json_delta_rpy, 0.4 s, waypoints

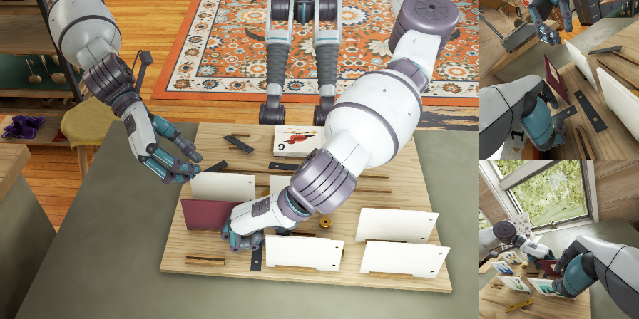R 810 -231 142, 1 77 -64, 100 -1 0, 16, tips 21 40 153, 30 76 154, 6 76 155. L 923 -92 17, 0 0 -100, -7 100 0, 13, tips 24 -35 133, 26 -82 135, 9 -55 93. Base. Camera 1431 -30 772, -71 -11 -70, -11 99 -5

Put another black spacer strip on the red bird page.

{"right": {"position": {"x": 0.1, "y": -0.1, "z": 0.0}, "grip": 0.13, "thumb": {"thumb_x": 0.0, "thumb_y": 0.1, "thumb_z": 0.0}, "index": {"index_x": 0.0, "index_y": -0.1, "index_z": 0.0}, "middle": {"middle_x": 0.0, "middle_y": -0.4, "middle_z": -0.9}}, "left": {"position": {"x": 0.1, "y": -0.6, "z": -6.3}, "rotation": {"roll": 0.0, "pitch": -0.1, "yaw": 0.0}, "thumb": {"thumb_x": 0.1, "thumb_y": -0.1, "thumb_z": 0.0}, "index": {"index_x": -0.4, "index_y": 0.6, "index_z": -0.1}, "middle": {"middle_x": 0.0, "middle_y": -0.1, "middle_z": -0.4}}, "base": {"forward": -0.1, "left": 0.1, "turn_left": 0.0}}
